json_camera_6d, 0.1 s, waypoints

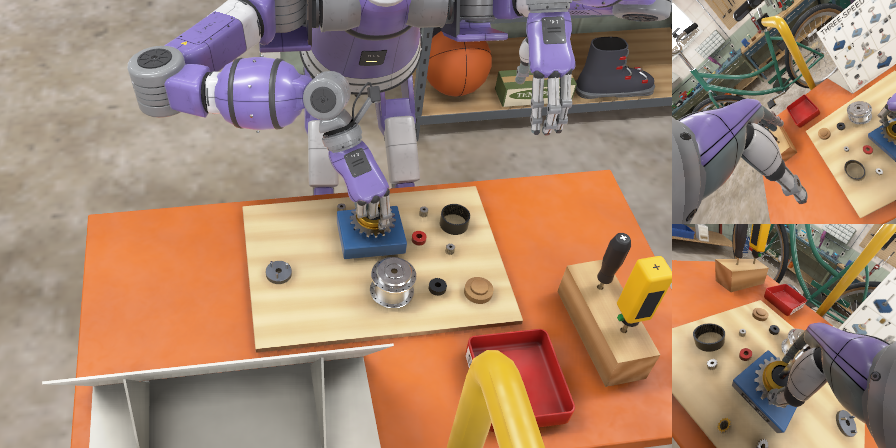R 64 -22 1402, 10 60 79, 43 69 -58, 31, tips 16 15 124, 15 77 125, 7 45 63, -10 43 56. L 300 -189 1266, -2 66 75, -10 -75 66, 96, tips 15 12 123, 21 -106 124, 4 -106 125, -13 -107 122. Camera 1119, 2 -66 -75
{"right": {"position": [0.064, -0.022, 1.402], "rotation": [0.895, -0.401, 0.194, 0.435, 0.690, -0.579], "gripper": 0.031, "thumb": [0.016, 0.015, 0.124], "index": [0.015, 0.077, 0.125], "middle": [0.007, 0.045, 0.063], "ring": [-0.010, 0.043, 0.056]}, "left": {"position": [0.300, -0.189, 1.266], "rotation": [-0.995, 0.058, -0.084, -0.100, -0.748, 0.656], "gripper": 0.096, "thumb": [0.015, 0.012, 0.123], "index": [0.021, -0.106, 0.124], "middle": [0.004, -0.106, 0.125], "ring": [-0.013, -0.107, 0.122]}}

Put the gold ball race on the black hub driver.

{"right": {"position": [0.064, -0.019, 1.405], "rotation": [0.895, -0.401, 0.194, 0.435, 0.689, -0.580], "gripper": 0.016, "thumb": [0.016, 0.023, 0.123], "index": [0.016, 0.068, 0.124], "middle": [0.007, 0.045, 0.063], "ring": [-0.010, 0.042, 0.056]}, "left": {"position": [0.300, -0.189, 1.266], "rotation": [-0.995, 0.059, -0.084, -0.100, -0.748, 0.656], "gripper": 0.096, "thumb": [0.015, 0.012, 0.123], "index": [0.021, -0.106, 0.124], "middle": [0.004, -0.106, 0.125], "ring": [-0.013, -0.107, 0.122]}}
